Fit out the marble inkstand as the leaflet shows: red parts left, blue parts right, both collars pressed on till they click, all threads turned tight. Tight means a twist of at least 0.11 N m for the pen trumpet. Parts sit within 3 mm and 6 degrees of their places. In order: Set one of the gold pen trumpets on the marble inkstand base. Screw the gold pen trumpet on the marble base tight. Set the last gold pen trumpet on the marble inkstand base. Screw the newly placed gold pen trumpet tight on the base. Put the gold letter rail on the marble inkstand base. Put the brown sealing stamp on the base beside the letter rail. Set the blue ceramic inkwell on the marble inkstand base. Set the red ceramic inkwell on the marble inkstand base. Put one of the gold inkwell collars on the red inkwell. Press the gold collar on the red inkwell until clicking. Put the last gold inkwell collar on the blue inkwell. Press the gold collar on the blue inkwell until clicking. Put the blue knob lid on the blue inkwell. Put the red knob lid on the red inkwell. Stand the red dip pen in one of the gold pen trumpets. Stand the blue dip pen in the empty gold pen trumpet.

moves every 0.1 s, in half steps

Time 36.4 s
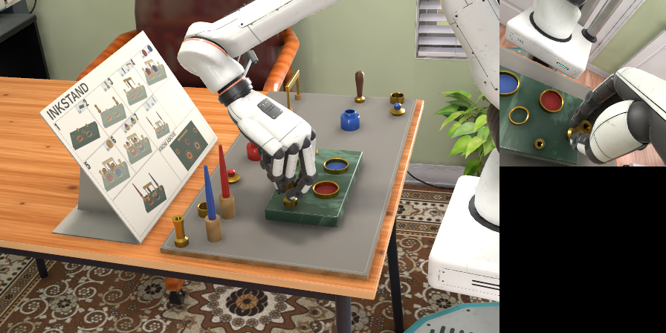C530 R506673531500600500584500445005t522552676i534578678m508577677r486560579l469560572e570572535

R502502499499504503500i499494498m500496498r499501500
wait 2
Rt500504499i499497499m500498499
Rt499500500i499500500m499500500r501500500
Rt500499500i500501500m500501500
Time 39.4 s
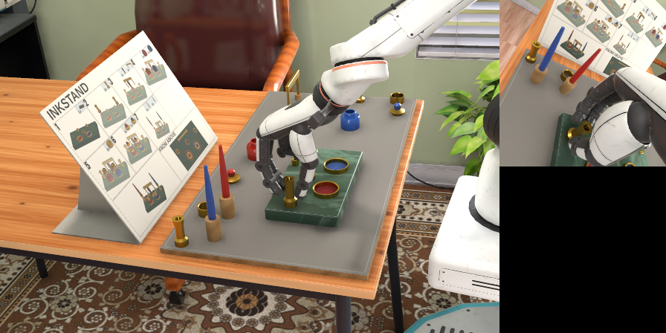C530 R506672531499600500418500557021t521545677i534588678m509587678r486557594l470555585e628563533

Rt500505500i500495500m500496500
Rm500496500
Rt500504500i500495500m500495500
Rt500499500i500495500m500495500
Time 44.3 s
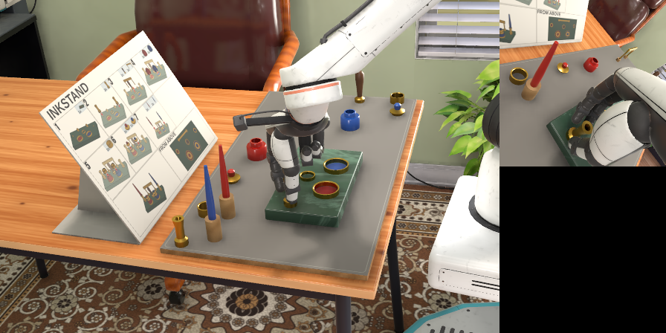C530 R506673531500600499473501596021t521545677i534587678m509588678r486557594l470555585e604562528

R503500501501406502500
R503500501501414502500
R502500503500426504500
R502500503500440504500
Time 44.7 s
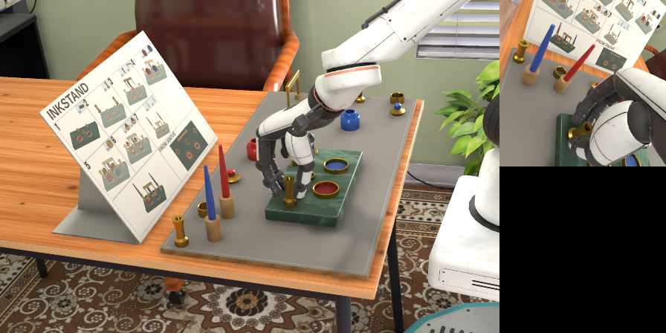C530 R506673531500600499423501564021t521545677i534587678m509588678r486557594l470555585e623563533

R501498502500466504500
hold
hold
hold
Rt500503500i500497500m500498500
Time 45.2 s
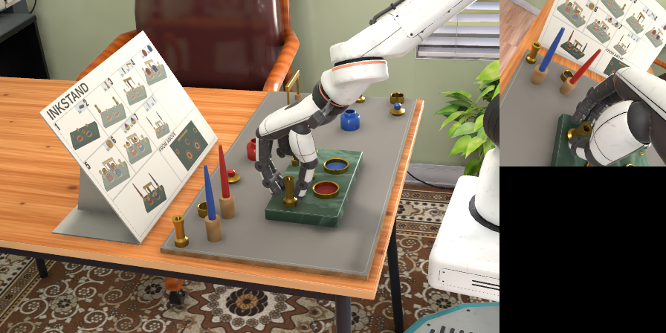C530 R506672531499600499417499556021t521545677i534587678m509588678r486557594l470555585e628563533

Rt500505500i500495500m500496500
Rt500505500i500495500m500496500
Rt500505500i500495500m500496500
Rt500499500i500495500m500496500
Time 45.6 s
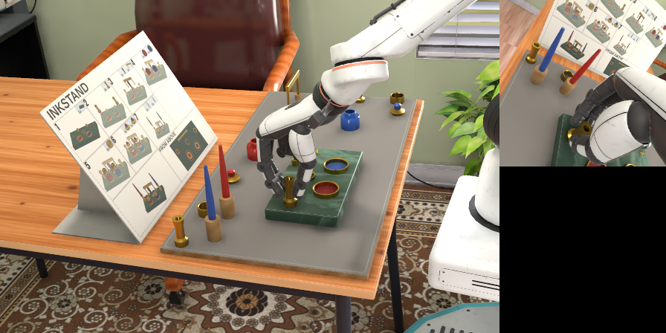C530 R506672531499600499418499557012t521549677i534582678m509584678r486557594l470555585e628563533

Ri500495500m500496501
Ri500494500m500495501
Ri500494500m500499500
Rt500506499i499499499m500499498r500500499l501500499
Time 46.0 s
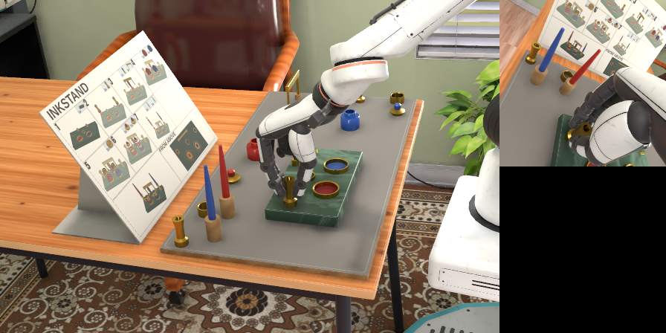C530 R506672531499600499417499556009t521547677i534576679m509580679r486557594l470555585e628563533

Rt500508498i499499498m499498498r500500496l501501496
R503504501500504500500t500506499i499500499m499498499
R501502502500522500500t500507498i500497499m500496499r500500496l501500496
R501502502499546498500i499496499m500496499r500500496l500501497
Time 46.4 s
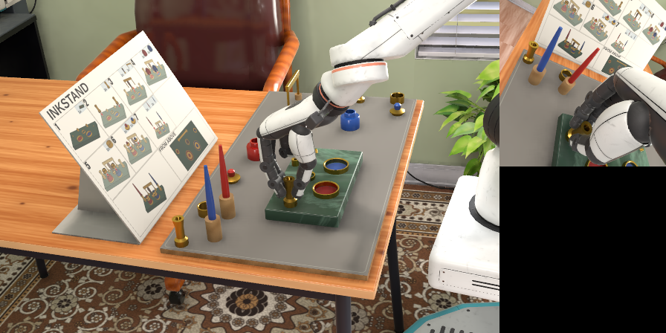C530 R506672531499600499422499562007t521550677i534577678m509580678r486557590l470556581e626563533

R500502500499568498500t501508498i499495498r500500496l500501497
R500502500502580499500t501509498m500495498r500501496l501501497
R500504500501588497500r500501496l501501497
R498502501499596498500t502510497i499495498r500501496l500501497
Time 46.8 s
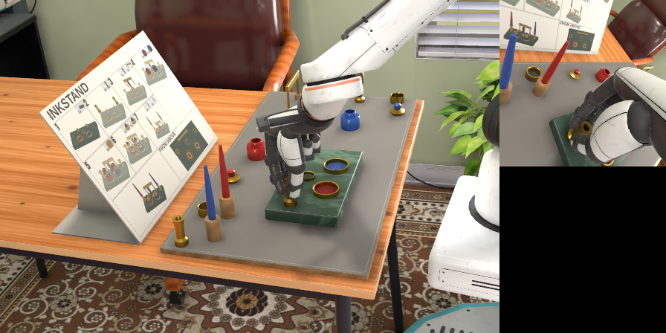C530 R506672531498600499470500595006t520551677i534576678m509580678r486558585l470557577e609562530

R498502501499600498500m499494497r499501496l500501497
R500502500500604496500r499501497l500501497
R500502500498608497500
R500504500499608498500r500502498l500501499
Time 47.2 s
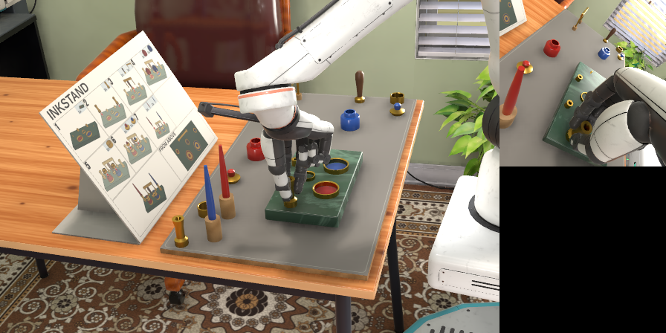C530 R506672531498600500546501589005t521552676i534576678m509580678r486558581l469559573e587566524

R500502500499606498500
R500502500496604497500
R500502500496606500500
R500502500497604499500
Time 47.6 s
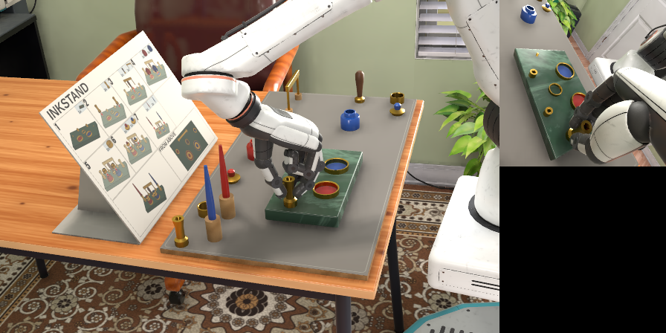C530 R506673531499600501596501527005t521552676i534577678m509580678r486560580l469559573e571572527

R501502502497598499500
R503502501497594502500t502508498i498495499r499501499
R502500499497582502500
R502500499497564502500
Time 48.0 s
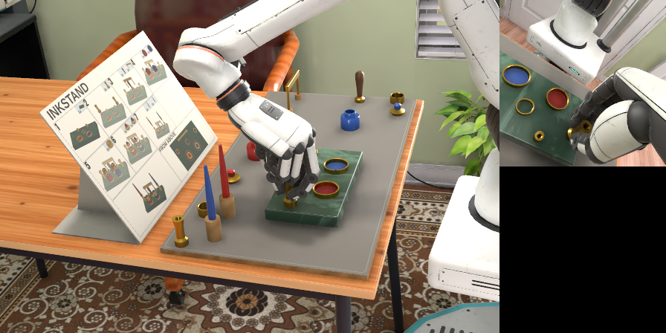C530 R506673531500600501590500457005t521552676i534577678m509579678r486560579l469559572e569573534

R502502499497534502500
R502500499497510502500
hold
R501502497499498503500
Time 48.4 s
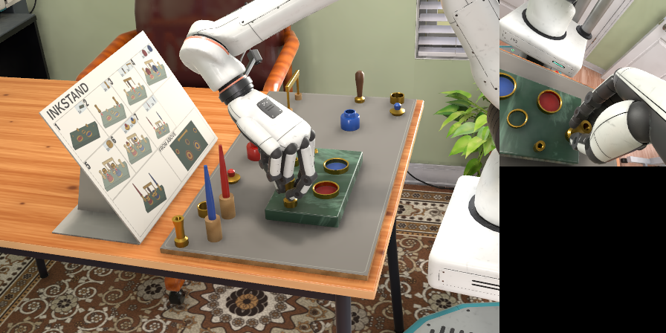C530 R506673532500600500582500443005t522552676i534577678m509579677r485560579l469559572e571572535

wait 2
Rt500506498i499496498m500497498
Rt500502500i500499500m500499500
Rt500499500i500501500m500501500
R501502497500494500500t500499500i500501500m500501500
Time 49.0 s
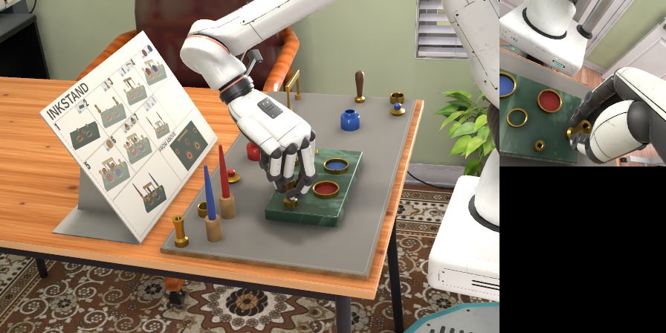C530 R506673531500600500582500443008t522550677i535579679m509580678r485560579l469559572e571572535

R502502499500472500500t500498500i499502500m500502500
R502502499501444502500t500498500i499502500m500503500
R502502499501422502500t500494500i500507500m500506500r500499502l500499502
R502502499500410500500i500512500m500506500r501496504l500500504
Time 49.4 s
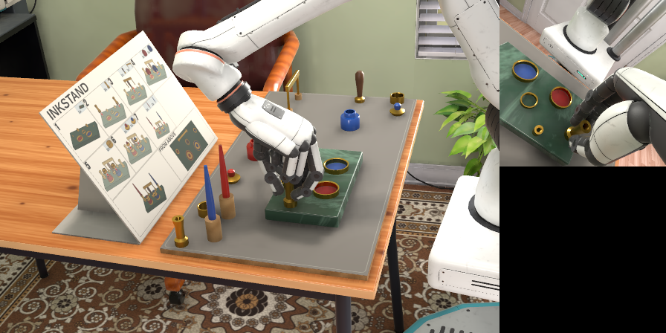C530 R506673531499600499599501485017t522546677i534584679m509585678r486560580l469559573e569573532

R502502499502400499500t500498500i499509499r500498509l500498505
R503502501504394500500i499502499r500499506l501497508
R503500501504390500500t500501500r500500504
R503500501503392501500i500497500r500500503l500500504
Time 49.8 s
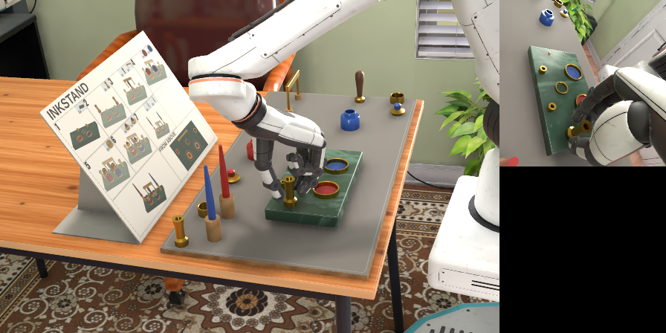C530 R506673531499600499581502559021t522545677i533589678m509588678r486557588l469556582e575570525

R501500502503390501500r500500503l501500503
R503500501504390500500r500500503
R503498501504392500500r500500503
R503498501503392501500r500500503
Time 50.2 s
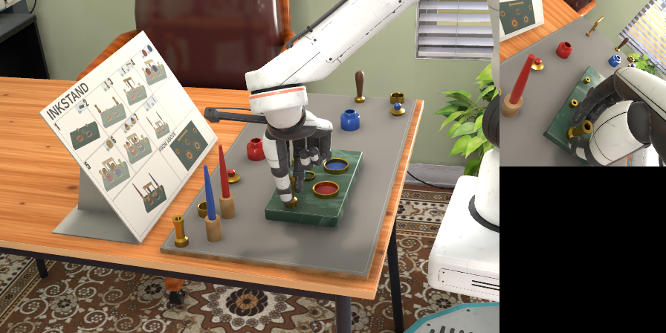C530 R506673531500600499513501599021t522545677i533588678m509588678r486557592l470556584e592564525

R502498503503394501500
R503500501503398501500
R503500501501404502500
R503498501502412503500
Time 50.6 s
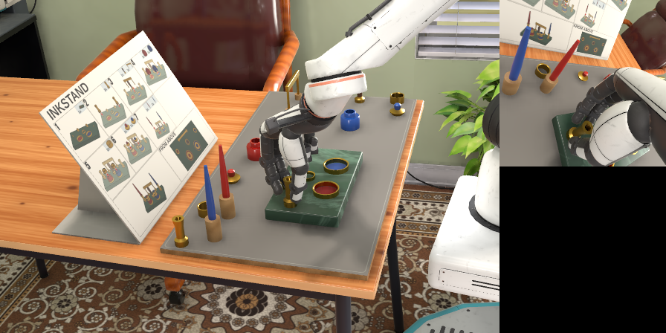C530 R506673531501600499443501582021t522545677i533587678m509588678r486557593l470556584e614562531

R504498503502424503500
R504500503502440503500
R501500502502466503500
R501500502501488502500
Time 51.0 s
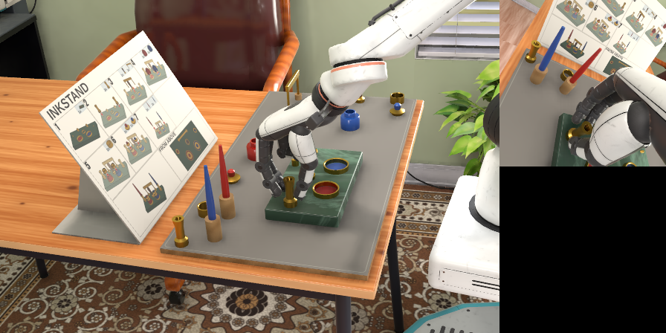C530 R506673531500600500418500557021t522545677i533587678m509588678r486557593l470556584e627563533

R501500502
hold
Rt500503500i500497500m500497500
Rt500505500i500495500m500495500
Ri500495500
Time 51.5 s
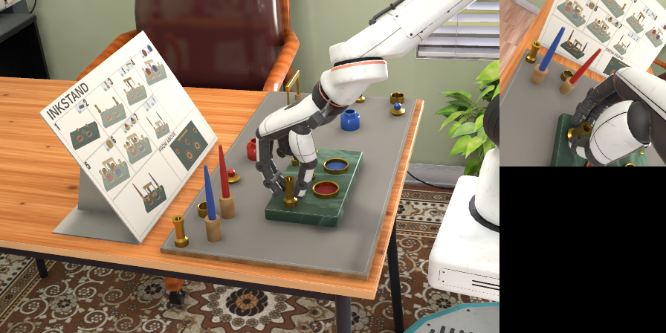C530 R506672531499600500418500557016t522548677i533585678m509585678r486557593l470556584e627563533

Rt500505500i500495500m500495500
Rt499500500i500495500m500495500
Rt500499500i500495500m500495500
Ri500494500m501500500
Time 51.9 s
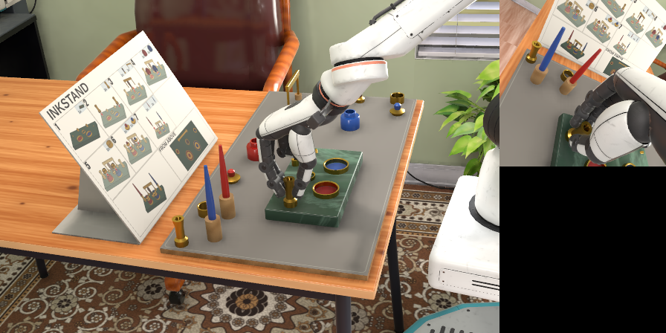C530 R506672531499600500418500557009t521549677i534579678m509580678r486557593l470556584e628563533

Ri500494500
Rt500505499i500499499m500498499
Rt500509498i499498498m499495498r500500496l500500497
R503504501500504500500l501500496
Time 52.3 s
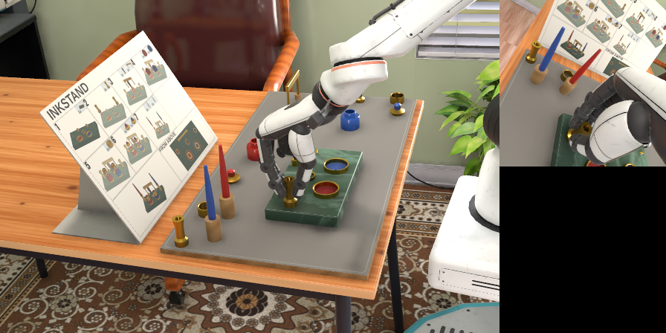C530 R506672531499600500418500557007t522550677i534577678m509580678r486557593l470556584e627563533

R501502502500522500500i499497499r500500496l501501496
R500502500500546500500i499496499r500500496l501501496
R500502500500568500500t500507498m500495499r500500496
R500502500500582500500t501508497m500495498r500501496l500501497
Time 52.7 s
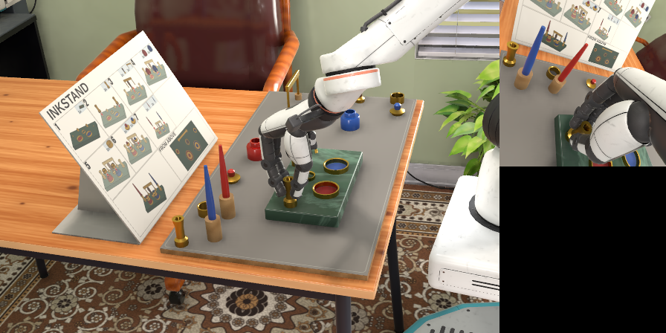C530 R506672531499600499440500580006t521551677i534577678m509580678r486557587l470557578e619562533

R500504500499590498500t501509497i499495498m500494497r500501496l500501497
R500504500499596498500t501510497r500501496l500501497
R500502500500600496500r499501496l500501497
R500502500498604497500l500501497
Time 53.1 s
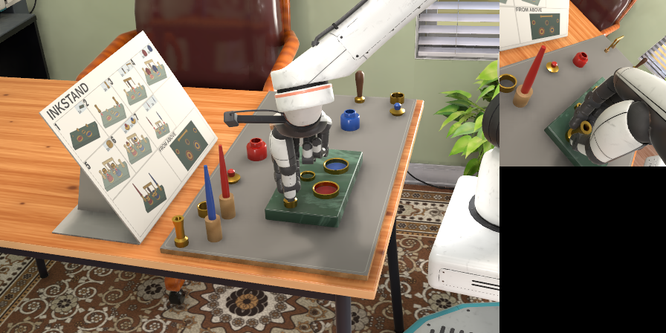C530 R506672531498600500508500600005t521551676i534576678m509579678r486558582l469558575e598563526

R498502501499606498500r499502498
R500502500499606498500
R500502500496604497500
R500502500496606497500m499493497r500502499
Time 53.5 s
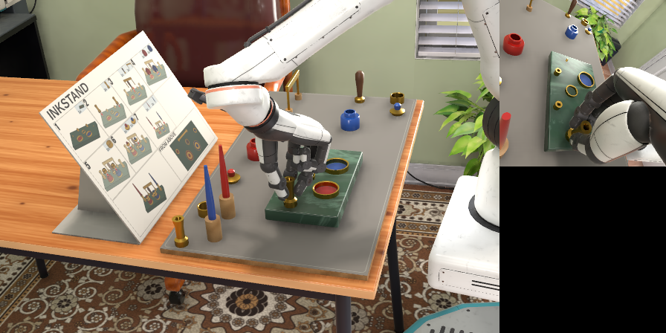C530 R506673531498600501578501563005t521552676i534577678m509580678r485560580l469559573e578569524

R500502500497606499500
R500502500497606499500
R503502501496598500500
R503502501497592502500
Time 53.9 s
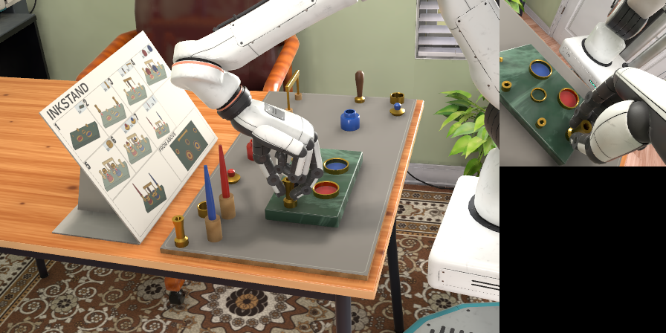C530 R506673531500600501599500489004t521552676i534577678m508578678r486561580l469559572e569573530

R502500499498580501500
R502500499497564502500
R502500499497536502500
hold
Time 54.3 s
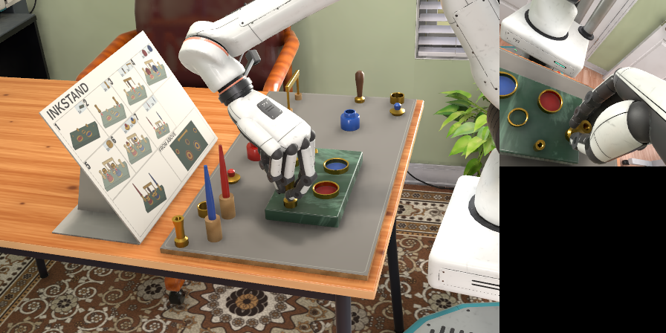C530 R506673531500600501582500443004t522552676i534577678m508578677r486561580l469559572e570572535

hold
R501502497499498503500t500506498i499497499m500497499
Rt500502500i500499500m500499500
Rt500499500i500501500m500501500
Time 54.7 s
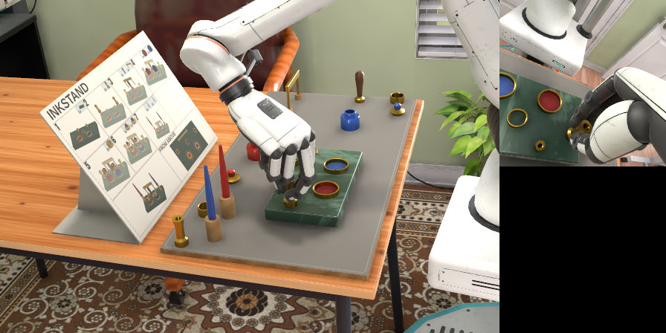C530 R506673531500600500582500443005t522552676i535578678m508578678r486561580l469559572e571572535

R502502499498494501500t500499500i500501500m500501500
R502502499498472501500t500498500i499502500m500502500
R502502499501446502500t500498500i500502500m500502500
R501502497503426501500t500494500i500508500m500507500r500499502l500499502
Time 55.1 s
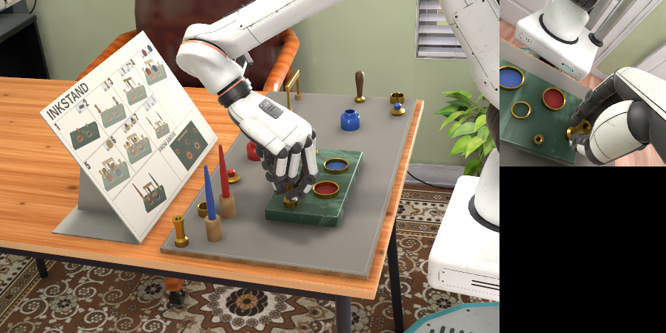C530 R506673531499600499592501460010t522549677i535581679m508580678r486561580l469559572e570573534

R502502499503412501500i500510500m500507500r500500505l500499504
R502502499502400499500t500497500i499508499r500497508l500498504
R503502501502396499500i499502500r500499504l501498508
R503500501503394501500m501501500r500496506
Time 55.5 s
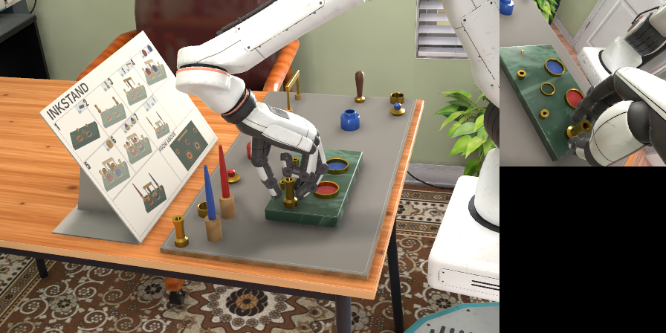C530 R506673531499600498596502530022t522545676i534590678m508587678r486559587l469557578e572572527

R503500501504394500500i500498500r500498507l501500504
R503500501504394500500r500498505l501500502
R501500502503394501500r500500503l501500502
R501498502503394501500
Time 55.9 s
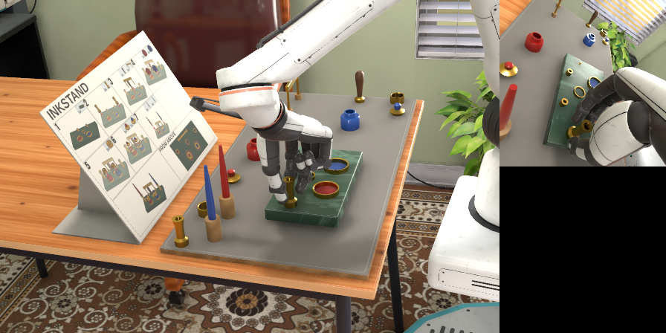C530 R506673531499600498546502589021t522545677i534588678m509588678r486556593l470556583e586566524

R503498501503394501500l500499502
R503498501503396501500
R503498501503398501500
R503500501502404503500
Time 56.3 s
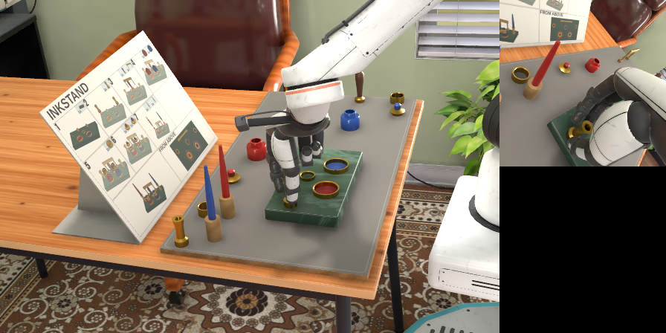C530 R506673531500600499471501596021t522545677i534588678m509588678r486557593l469555585e607562529

R504500503502412503500l501500500
R504498503502424503500
R501498502502440503500
R501500502501464502500
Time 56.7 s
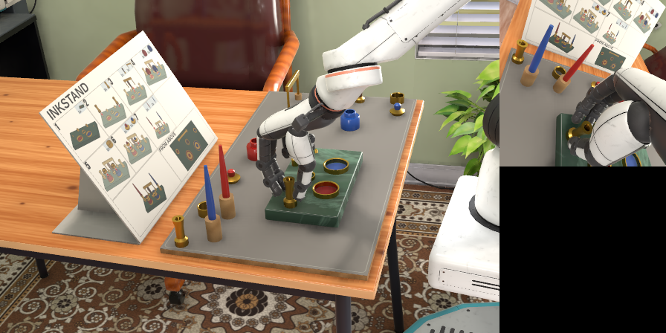C530 R506673531500600499425500566021t522545677i534588678m509588678r486557593l470555585e624563533

R501500502
hold
hold
Rt499502500i500498500m500497500
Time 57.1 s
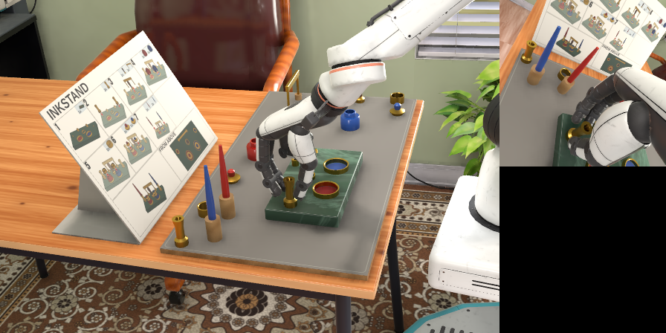C530 R506673531500600499421500561021t522545677i534587678m509588678r486557593l470555585e626563533

Rt499505500i500495500m500495500
Rm500495500
Rt500504500i500495500m500495500
Rt500504500i500495500m500495500
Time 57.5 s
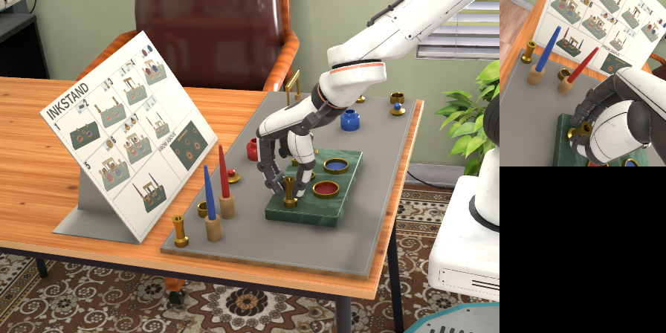C530 R506672531499600499421500561011t521549677i534582678m509582678r486557593l470555585e626563533

Rt500499500i500495500m500495500
Rt500499500i500495500m500500499
Ri500495500
Rt501505499i499498500m499496499
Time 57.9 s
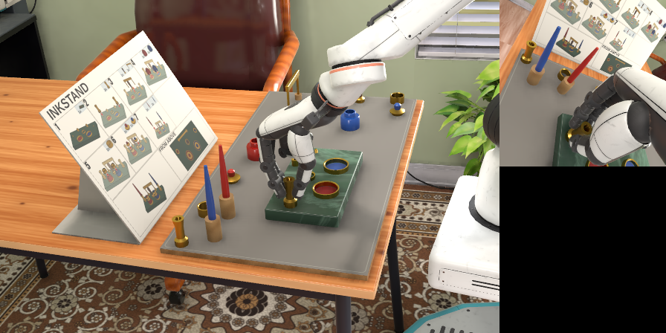C530 R506672531499600499421500561009t521549677i534576678m509582678r486557593l470555585e626563533

Rt501514496i498495497m499491497r500501497l500501497
R501502502500504500500t502515495i498495497m499491497r500500496l501500496
R501502502500526500500t502516495i498494497m500491496r500500496l501501496
R500502500500550500500t501517495i498493497r500500496l501501496
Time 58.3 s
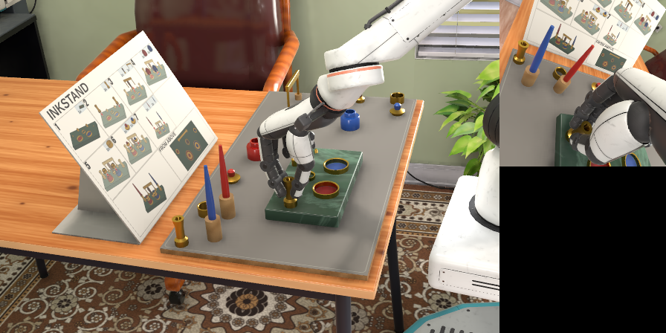C530 R506673531499600499430500571005t522551676i533576677m509579678r486557589l470556581e624563533

R500502500500572500500t501517495i498492497m500490496r500500496
R500502500500588500500t501520493i498491496m499489495r500501496l500501497
R500502500501596497500t501522492i498490496m499488494r500501496l500501497
R500502500501604497500t501523492m499487494r500501496l500501497
